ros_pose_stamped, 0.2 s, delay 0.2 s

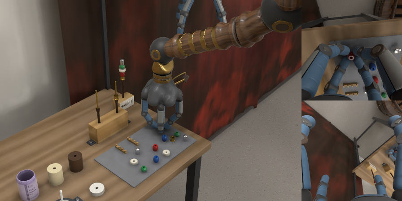R 659 -231 278, 0 0 -100, 0 100 0, 195, tips 0 -110 179, 109 0 179, 0 109 179, -109 0 179. L 555 69 19, 0 0 -100, -73 -68 0, 17, tips 0 18 179, 20 0 179, 0 -19 179, -19 0 179. Camera -237 864 852, 61 -57 -55, -68 -73 0
right_pose: {position: {x: 0.6594, y: -0.2308, z: 0.2776}, orientation: {x: 0.000, y: -1.000, z: 0.000, w: 0.001}}
right_gripper: {position: 0.1954}
right_thumb: {thumb_x: 0.0000, thumb_y: -0.1096, thumb_z: 0.1789}
right_index: {index_x: 0.1094, index_y: 0.0000, index_z: 0.1790}
right_middle: {middle_x: 0.0000, middle_y: 0.1094, middle_z: 0.1790}
right_ring: {ring_x: -0.1094, ring_y: 0.0000, ring_z: 0.1790}
left_pose: {position: {x: 0.5546, y: 0.0690, z: 0.0195}, orientation: {x: -0.917, y: 0.398, z: 0.000, w: 0.000}}
left_gripper: {position: 0.0174}
left_thumb: {thumb_x: 0.0000, thumb_y: 0.0182, thumb_z: 0.1791}
left_index: {index_x: 0.0202, index_y: 0.0004, index_z: 0.1786}
left_middle: {middle_x: 0.0000, middle_y: -0.0188, middle_z: 0.1790}
left_ring: {ring_x: -0.0191, ring_y: 0.0004, ring_z: 0.1792}

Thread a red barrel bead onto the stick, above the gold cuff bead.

right_pose: {position: {x: 0.6593, y: -0.2308, z: 0.2777}, orientation: {x: 0.000, y: -1.000, z: 0.001, w: 0.001}}
left_pose: {position: {x: 0.5545, y: 0.0688, z: 0.0196}, orientation: {x: -0.917, y: 0.398, z: 0.000, w: 0.000}}
left_gripper: {position: 0.0000}
left_thumb: {thumb_x: 0.0000, thumb_y: 0.0135, thumb_z: 0.1771}
left_index: {index_x: 0.0158, index_y: 0.0003, index_z: 0.1774}
left_middle: {middle_x: -0.0001, middle_y: -0.0130, middle_z: 0.1770}
left_ring: {ring_x: -0.0126, ring_y: 0.0004, ring_z: 0.1769}
